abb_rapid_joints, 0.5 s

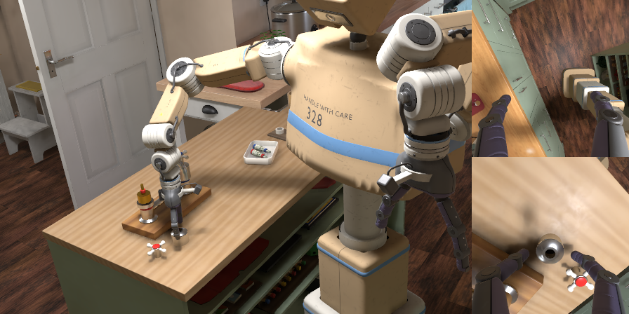R joints 72 59 -108 89 -56 -8 64, 330 -439 52, 0 0 -100, 58 81 0, 68, tips 0 -43 146, 0 42 146. L joints -23 145 24 82 -85 50 -162, 366 456 483, 2 0 -100, 0 -100 0, 126, tips 0 75 146, 0 -74 147. Torso joints 669. Base. Camera 968 905 1015, -49 -75 -45, -81 58 -10
T_ROB_R: MoveAbsJ [72.4,59.1,-108.3,89.0,-56.2,-8.5,64.3], vmax, fine, tool0;
T_ROB_R: g_MoveTo 68.2;
T_ROB_R: Set_thumb [0.0,-43.1,145.5];
T_ROB_R: Set_index [0.0,41.7,146.4];
T_ROB_L: MoveAbsJ [-22.9,145.4,23.8,81.6,-84.6,50.0,-161.6], vmax, fine, tool0;
T_ROB_L: g_MoveTo 126.1;
T_ROB_L: Set_thumb [0.0,74.5,146.0];
T_ROB_L: Set_index [0.0,-74.1,146.5];
Set_torso [669.1];
Set_base [0.0,0.0,0.0];

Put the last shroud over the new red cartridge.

T_ROB_R: MoveAbsJ [68.0,56.3,-108.8,83.6,-51.6,-8.3,62.1], vmax, fine, tool0;
T_ROB_R: g_MoveTo 68.5;
T_ROB_R: Set_thumb [0.0,-43.0,145.6];
T_ROB_R: Set_index [0.0,42.2,146.3];
T_ROB_L: MoveAbsJ [-22.9,145.4,23.8,81.7,-84.6,50.0,-161.6], vmax, fine, tool0;
